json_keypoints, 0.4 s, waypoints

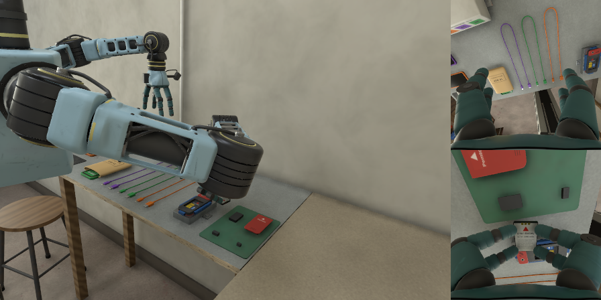R 474 -148 53, 0 0 -100, -99 -13 0, 22, tips 19 -19 109, 19 19 109, -19 19 109, -19 -19 109. L 459 210 253, 0 0 -100, 0 -100 0, 112, tips 19 66 131, 19 -66 131, -19 -66 131, -19 66 131. Base. Camera 5 -716 474, 61 72 -34, 78 -63 6
{"right": {"points": [473.5, -147.9, 172.9, 494.6, -145.5, 52.9, 453.0, -150.8, 52.8], "thumb": [18.6, -19.1, 109.2], "index": [18.6, 19.0, 109.3], "middle": [-18.6, 19.0, 109.4], "ring": [-18.6, -19.2, 109.3]}, "left": {"points": [458.8, 210.3, 373.4, 458.6, 144.4, 253.5, 458.5, 276.1, 253.4], "thumb": [18.6, 66.1, 131.0], "index": [18.6, -66.1, 131.0], "middle": [-18.6, -66.1, 131.0], "ring": [-18.6, 66.1, 131.0]}, "base": [0.0, 0.0, 0.000]}

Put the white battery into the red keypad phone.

{"right": {"points": [453.8, -124.5, 174.0, 461.4, -113.8, 53.9, 444.9, -135.3, 54.0], "thumb": [18.6, -13.0, 105.5], "index": [18.6, 10.2, 103.6], "middle": [-18.6, 10.1, 103.6], "ring": [-18.6, -10.2, 103.6]}, "left": {"points": [458.8, 210.1, 373.4, 458.6, 144.2, 253.5, 458.6, 275.9, 253.4]}}
